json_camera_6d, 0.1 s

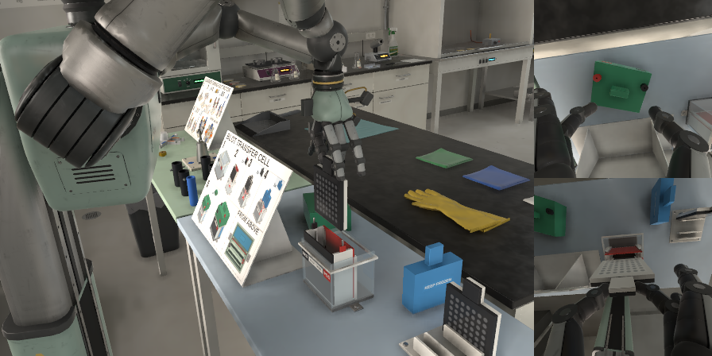R 128 -38 942, 7 93 37, 40 32 -86, 30, tips 0 -26 145, 23 78 145, 0 22 146, -23 78 145. L 175 -37 1305, 8 93 36, 21 34 -92, 74, tips 0 47 145, 23 -100 131, 0 -45 146, -23 -101 130. Base. Camera 643, -7 -93 -37
{"right": {"position": [0.128, -0.038, 0.942], "rotation": [0.912, -0.208, 0.353, 0.404, 0.315, -0.859], "gripper": 0.030, "thumb": [0.000, -0.026, 0.145], "index": [0.023, 0.078, 0.145], "middle": [0.000, 0.022, 0.146], "ring": [-0.023, 0.078, 0.145]}, "left": {"position": [0.175, -0.037, 1.305], "rotation": [0.976, -0.145, 0.165, 0.206, 0.335, -0.919], "gripper": 0.074, "thumb": [0.000, 0.047, 0.145], "index": [0.023, -0.100, 0.131], "middle": [0.000, -0.045, 0.146], "ring": [-0.023, -0.101, 0.130]}, "base": [0.000, 0.000, 0.000]}

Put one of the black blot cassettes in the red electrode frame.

{"right": {"position": [0.129, -0.038, 0.941], "rotation": [0.912, -0.206, 0.354, 0.404, 0.315, -0.859], "gripper": 0.016, "thumb": [0.000, -0.014, 0.141], "index": [0.023, 0.078, 0.145], "middle": [0.000, 0.001, 0.138], "ring": [-0.023, 0.078, 0.145]}, "left": {"position": [0.173, -0.013, 1.323], "rotation": [0.993, -0.104, 0.061, 0.094, 0.348, -0.933], "gripper": 0.075, "thumb": [0.000, 0.048, 0.145], "index": [0.023, -0.103, 0.129], "middle": [0.000, -0.045, 0.146], "ring": [-0.023, -0.103, 0.129]}, "base": [0.000, 0.000, 0.000]}
